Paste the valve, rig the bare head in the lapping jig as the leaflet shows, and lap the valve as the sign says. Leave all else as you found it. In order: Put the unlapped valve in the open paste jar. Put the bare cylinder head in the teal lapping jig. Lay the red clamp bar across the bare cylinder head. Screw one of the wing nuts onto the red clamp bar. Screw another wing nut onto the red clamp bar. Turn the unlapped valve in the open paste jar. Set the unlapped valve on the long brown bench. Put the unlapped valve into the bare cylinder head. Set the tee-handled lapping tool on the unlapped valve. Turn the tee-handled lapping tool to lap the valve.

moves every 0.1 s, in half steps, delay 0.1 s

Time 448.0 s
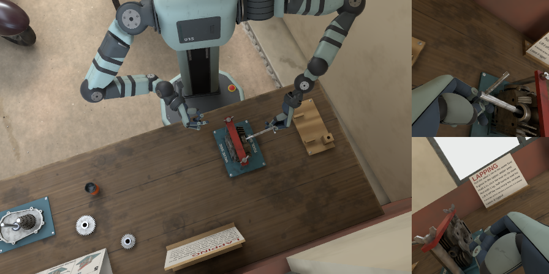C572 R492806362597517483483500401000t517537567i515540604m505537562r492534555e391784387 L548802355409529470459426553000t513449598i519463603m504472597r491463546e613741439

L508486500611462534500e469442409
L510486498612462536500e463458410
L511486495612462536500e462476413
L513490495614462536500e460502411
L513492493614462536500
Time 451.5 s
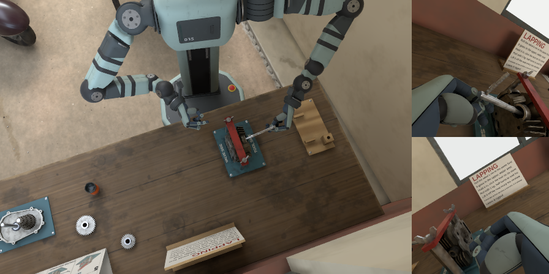C572 R492806363597517483483500401000t517537567i515540604m505537562r492534555e391784387 L549803354409529470459453578000t513449597i519463603m504472597r491463546e613744442

L505486505605464534500e490440436
L507486502610462535500e482434420
L509486502612462536500
L510486500612462536500
L512488497612462536500
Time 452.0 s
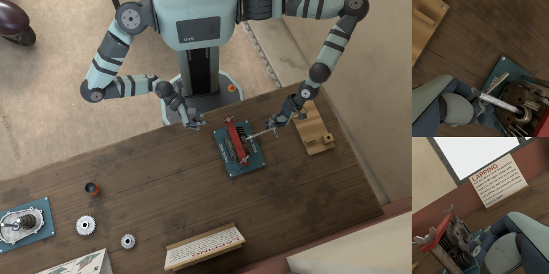C572 R492806362597517483483500401000t517537567i515540604m505537562r492534555e391784387 L547800355409529471472404492000t513449597i519463603m504472597r491463547e608729423

L511488495614462536500
L513490493614462536500
L515494492614462536500
L515494494614462536500
L512494499587470528500
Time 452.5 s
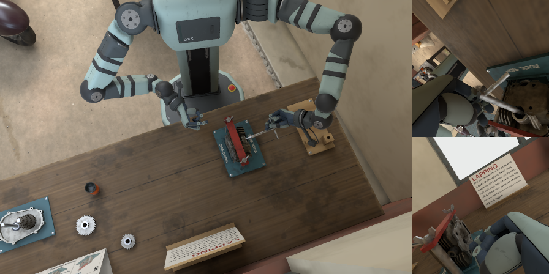C572 R492806362597517483483500401000t517537567i515540604m505537562r492534555e391784387 L547797353409529471509446417000t513449597i519463603m504472597r491463547e600731405

L509496510509496502500
L506498523433520477500t506478483
L505502530395532466500
L509510527390534463500
L514514521390534461500
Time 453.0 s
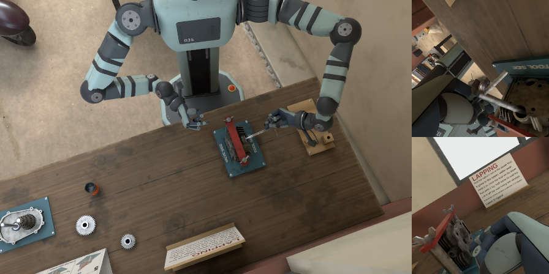C572 R492806362597517483483500401000t517537567i515540604m505537562r492534555e391784387 L546797354409529470507440420000t513449597i519463603m504472597r491464547e602730408

L516518517390534461500e540510589
L517520512388536462500e539536589
L518520508388536462500e535556592
L519518503388534462500
L520518499390532461500
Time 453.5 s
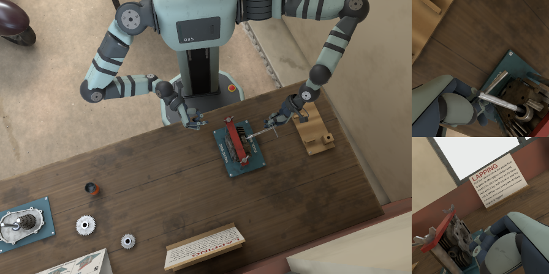C572 R492806362597517484483500401000t517537567i515540604m505537562r492534555e391784387 L547801356409529470467406510000t513449597i519463603m504472597r491464547e611733430

L519514495394530464500
L520512491401528467500
L522508488403526466500
L521504486403526466500
L521498485399528467500
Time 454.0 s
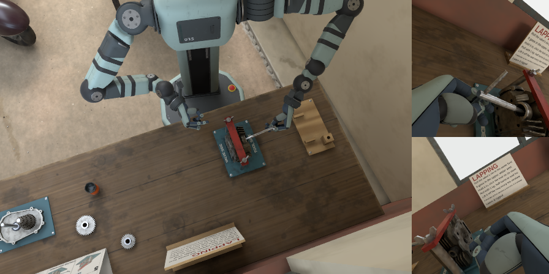C572 R492806363597517483483500401000t517537567i515540604m505537562r492534555e391784387 L549805354409529470461465585000t513449597i519463603m504472597r491464546e613746442

L519492485393532467500
L515488494433518479500
L510488508512492505500
L506486515570472526500e521472592
L503488520591468533500e519482602
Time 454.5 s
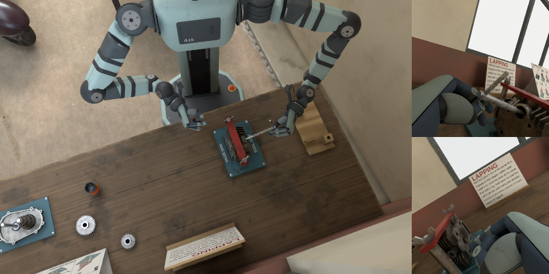C572 R492807362597517483483500401000t517537567i515540604m505537562r492534555e391784387 L550804351410530470475521595000t513449597i519463603m504472597r491463547e611749428

L504490517593468533500e510492576
L504488509595468534500
L504488507599468533500
L504486507603466534500
L505486505608462535500
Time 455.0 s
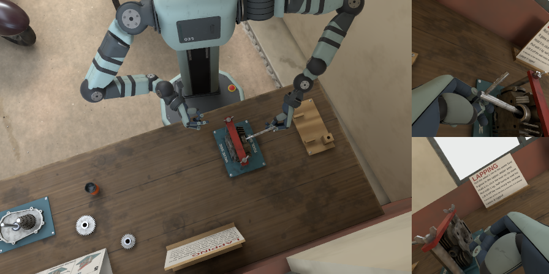C572 R492806362597517483483500401000t517537567i515540604m505537562r492534555e391784387 L548803355409529471459431559000t513449597i519463603m504472597r491463546e613740438

L507486502611462534500
L508486500614462536500
L510486498614462536500
L511488495612462536500
L513490495612462536500
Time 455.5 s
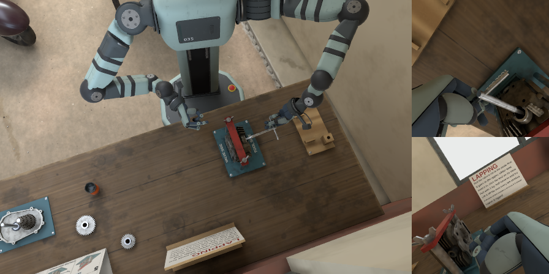C572 R492806362597517483483500401000t517537567i515540604m505537562r492534555e392784387 L547800355409529471479406471000t513449597i519463603m504472597r491463547e607728420

L515492492614462536500
L515494492614462536500
L513494495612462536500
L512496505551482516500
L507496519466510488500
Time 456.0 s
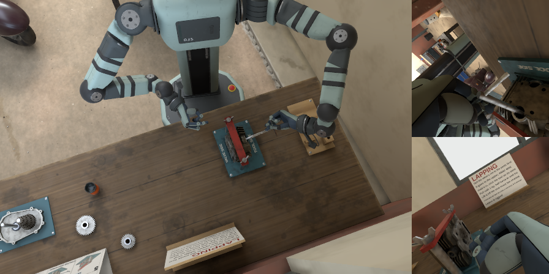C572 R492806362597517483483500401000t517537567i515540604m505537562r492534555e391784387 L547797352409529470522473406000t513449597i519463603m504472597r491463547e598735401

L505500528408528469500
L507506529390534463500
L512512524388534462500e536476580
L515516519390536461500e540500585
L516520515390536461500
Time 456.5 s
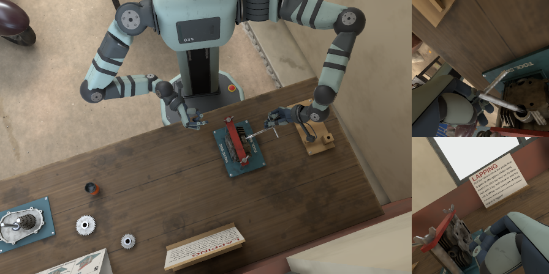C572 R492806362597516483483500401000t517537567i515540604m505537562r492534555e391784387 L546798355409529470494419441000t513449597i519463603m504472597r491464547e604727415

L517520512390534461500
L518518506388534462500
L521520501388534462500
L522516497392532463500
L521514493399528465500
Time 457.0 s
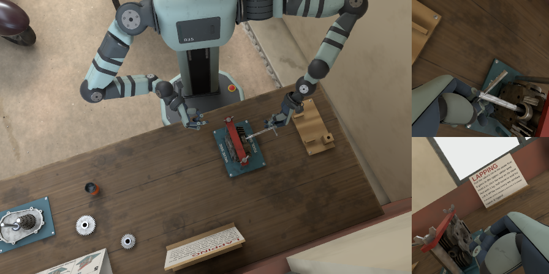C572 R492806362597517483483500401000t517537567i515540604m505537562r492534555e391784387 L548803356409529470460423549000t513449597i519463603m504472597r491464547e613742440

L522510488401528467500
L521506486404526468500
L521502486404526468500
L521494485397528466500
L517488487397530466500
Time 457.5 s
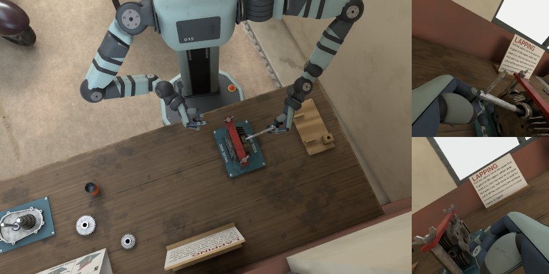C572 R492806362597517483483500401000t517537567i515540604m505537562r492534555e391784387 L550805353409529470466490594000t513449597i519463603m504473597r491464546e613746436

L509490494429520478500
L500496498
L494498499
L489498499
L489500499
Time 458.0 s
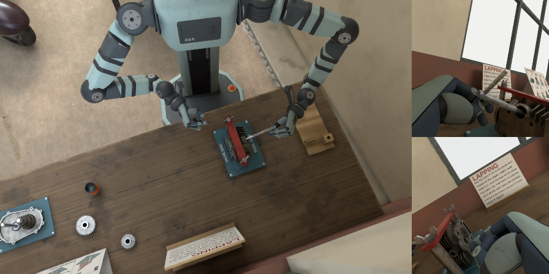C572 R493806362597517484483500401000t517537567i515540604m505537562r492534555e392784387 L550805350410530469482540590000t513449597i519463603m504473596r491463546e609753422

hold
hold
hold
L503494505
L510492506
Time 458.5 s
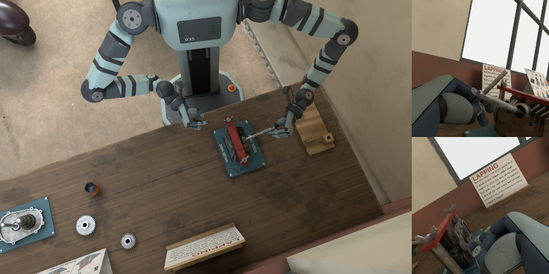C572 R493806362597517483483500401000t517537567i515540604m505537562r492534555e391784387 L549805350410529468482541590000t513449597i519463603m504473596r491463546e609753421

L514490507
L512492507505498503500
L511492510541486515500e517474553
L506490517579474528500
L503490520595468534500
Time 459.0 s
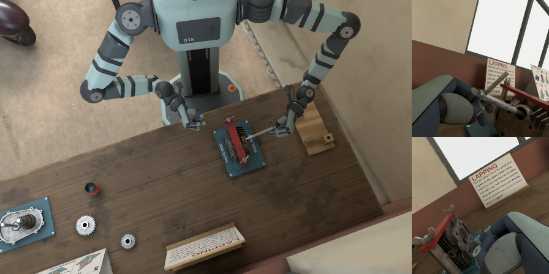C572 R492806362597517483483500401000t517537567i515540604m505537562r492534555e391784387 L550804351410530469472512595000t513449598i519463603m504473596r491463547e612748431

L502490518595468534500t506477482
L503490512595468534500t506477481
L502488510597468534500
L504488507601466533500
L505486505607464533500
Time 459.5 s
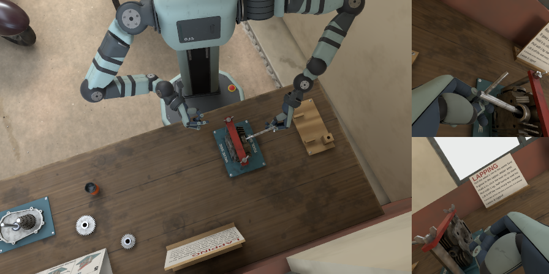C572 R492806363597517483483500401000t517537567i515540604m505537562r492534555e391784387 L548802355409529470459430558000t513449597i519463603m504473596r491463546e613741439

L507486502611462534500e480426418
L508486500612462536500
L510488500612460536500
L512488497614462536500
L513490495614462536500
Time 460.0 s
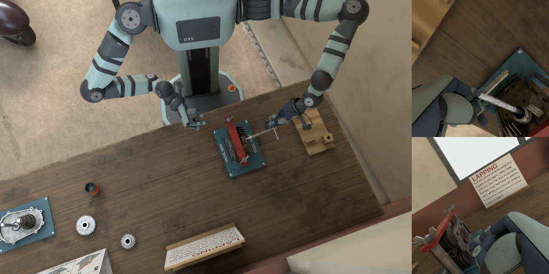C572 R492806362597517483483500401000t517537567i515540604m505537562r492534555e391784387 L547799355409529470480407470000t513449597i519463603m504473596r491463547e607728422

L515492494614462536500
L515494494612462536500
L515494494612462536500
L512494499580472525500
L509496512502498500500t506478482
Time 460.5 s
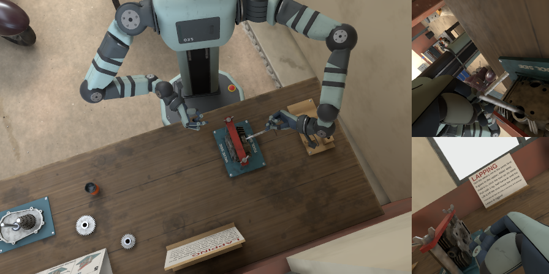C572 R492806362597517483483500401000t517537567i515540604m505537562r492534555e391784387 L547797352409529471523478405000t513449597i519463603m504473597r491463547e598736401

L506498525428522477500
L507504529394532464500
L511510526390534461500
L514516521390534461500e537486582
L516518517390536461500e540514585
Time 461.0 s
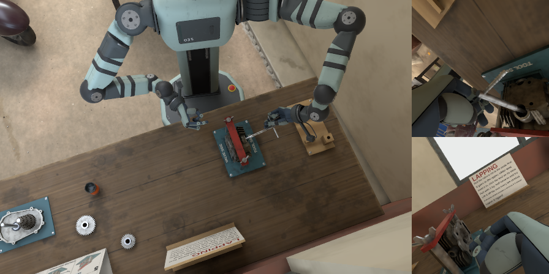C572 R492806362597516484483500401000t517537567i515540604m505537562r492534555e391784387 L546798355409529470493418443000t513449597i519463603m504473597r491464547e603727413

L518520514390534461500e539534589
L518520508388534462500e535554592
L519520503388534462500
L520518499390532461500
L521516495396530464500
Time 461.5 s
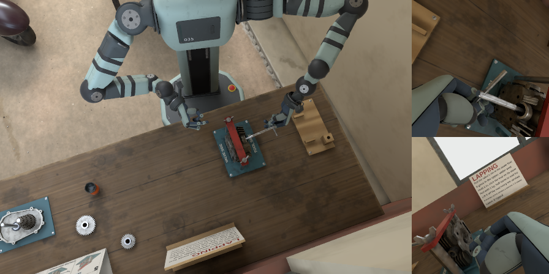C572 R492806362597517484483500401000t517537567i515540604m505537562r492534555e391784387 L548802356409529470461418542000t513449597i519463603m504473596r491464547e612737435

L522512490401528467500
L521508486404526468500
L521504486406524468500
L521498486404526468500
L519492487395530466500
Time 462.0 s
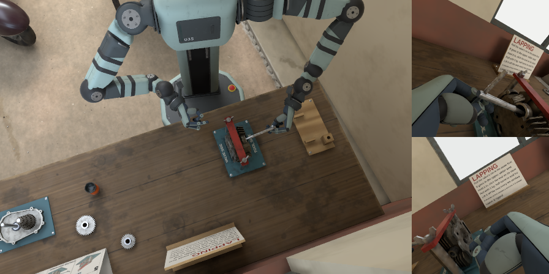C572 R492806362597517483483500401000t517537567i515540604m505537562r492534555e391784387 L550805352409530470469500595000t513449597i519463603m503473596r491464546e612747433

L515488494
L510488508514492507500e508492531
L506488517575472527500e523468591
L505488521593466533500e519478602
L504490516593468535500e511492578
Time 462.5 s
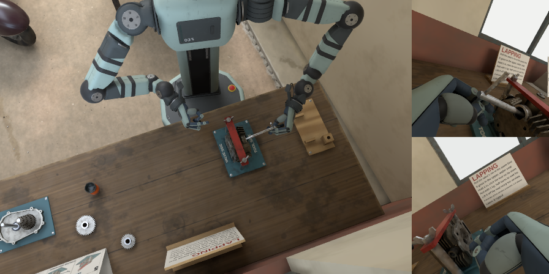C572 R492806362597517484483500401000t517537567i515540604m505537562r492534555e392784387 L549804353410530470466494594000t513449597i519463603m503473596r491463547e612747434

L504488509595468534500e503488536
L504488507599466533500e497466488
L506488507605464534500e490436443
L507486504610464535500e483420422
L509486502612462536500
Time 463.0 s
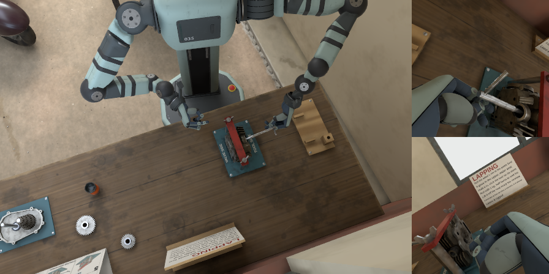C572 R492806363597517483483500401000t517537567i515540604m505537562r492534555e392784387 L548802355409529470460418541000t513449597i519463603m503473596r491463546e613739438

L510486500614460536500
L512488497614460536500
L511488495614462536500
L513490495612462536500
L515494494612462536500
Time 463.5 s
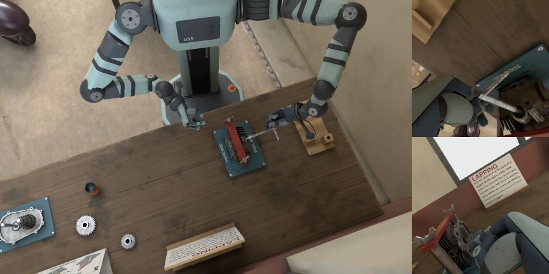C572 R492806362597517483483500401000t517537567i515540604m505537562r492534555e391784387 L547798354409529471493419442000t513449597i519463603m503473596r491463547e604726415

L515496494614462536500
L515494494611464534500
L514496499578474524500
L513500503536486512500
L512500507
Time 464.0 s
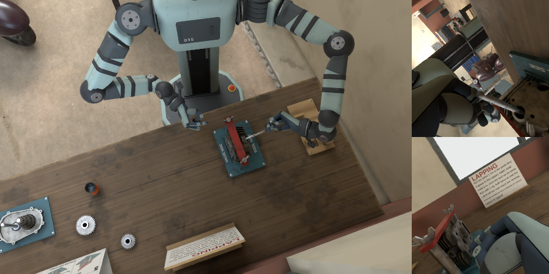C572 R492806362597517483483500401000t517537567i515540604m505537562r492534555e391784387 L547797351409529471527490404000t513449597i519463603m503473596r491463547e597738400

hold
L513500509498500499500
L510500514466510488500
L506498523423524474500
L505502528396532464500
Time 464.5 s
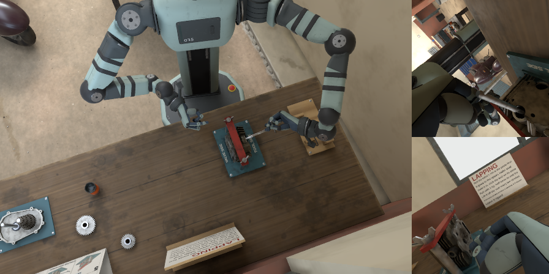C572 R492806362597517483483500401000t517537567i515540604m505537562r492534555e391784387 L547797352409529470523474406000t513449597i519463603m503473596r491463547e598737401

L509508527390534461500
L512514524390534461500e536474580
L515518519390536461500
L516520515390536461500
L517520510390534461500
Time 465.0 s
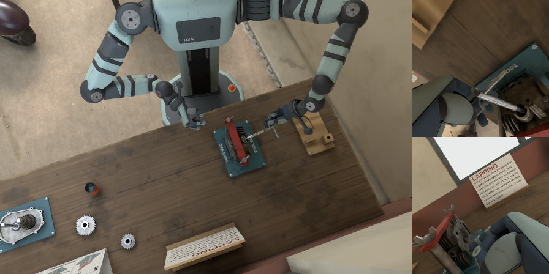C572 R492806362597516484483500401000t517537567i515540604m505537562r492534555e391784387 L546800356409529470476405481000t513449597i519463603m503473596r491464547e608728423

L520520505390532461500
L521520501392532463500
L520516497396530464500
L521514493399528465500
L522510488403528466500
